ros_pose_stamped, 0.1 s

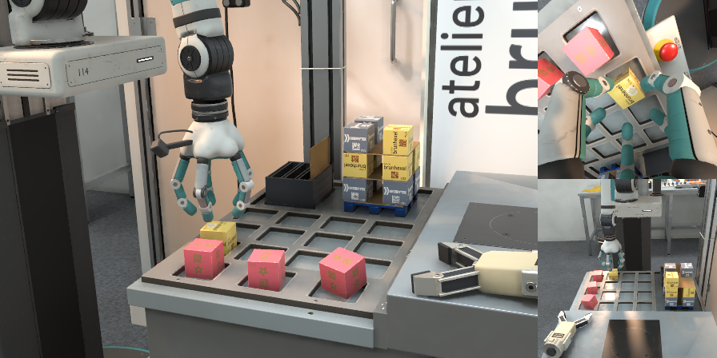R 417 -43 85, 1 0 -100, -17 99 0, 68, tips 0 -42 147, 40 -13 147, 24 34 146, -24 34 146, -39 -13 147. Base. Camera 978 -974 446, -43 86 -28, 90 43 -4
pose: {position: {x: 0.4171, y: -0.0428, z: 0.0846}, orientation: {x: -0.084, y: 0.996, z: 0.002, w: 0.005}}
gripper: {position: 0.0678}
thumb: {thumb_x: 0.0000, thumb_y: -0.0420, thumb_z: 0.1465}
index: {index_x: 0.0400, index_y: -0.0134, index_z: 0.1470}
middle: {middle_x: 0.0245, middle_y: 0.0342, middle_z: 0.1463}
ring: {ring_x: -0.0243, ring_y: 0.0337, ring_z: 0.1463}
little: {little_x: -0.0394, little_y: -0.0131, little_z: 0.1470}
base: {forward: 0.0000, left: 0.0000, turn_left: 0.000}

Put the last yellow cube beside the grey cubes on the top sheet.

pose: {position: {x: 0.4163, y: -0.0428, z: 0.0775}, orientation: {x: -0.083, y: 0.997, z: -0.001, w: 0.005}}
gripper: {position: 0.0684}
thumb: {thumb_x: 0.0000, thumb_y: -0.0427, thumb_z: 0.1463}
index: {index_x: 0.0399, index_y: -0.0128, index_z: 0.1467}
middle: {middle_x: 0.0241, middle_y: 0.0338, middle_z: 0.1463}
ring: {ring_x: -0.0238, ring_y: 0.0331, ring_z: 0.1463}
little: {little_x: -0.0398, little_y: -0.0124, little_z: 0.1469}
